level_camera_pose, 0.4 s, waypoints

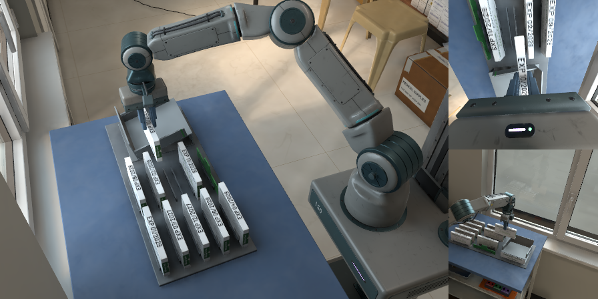R -202 809 889, 0 100 0, -92 0 -38, 15. Base. Camera 976, 0 71 70, 100 0 0
R449702472500600500408500462015 B500500500

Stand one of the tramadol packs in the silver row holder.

R433703493499600501408500462011
